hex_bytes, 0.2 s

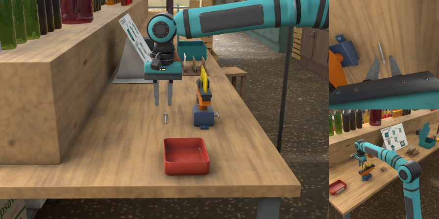R -6 342 1123, 0 100 0, -100 0 0, 28. Camera 1290, 0 31 95, 100 1 0

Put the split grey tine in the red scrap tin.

8137ED85D8018007F2BF3
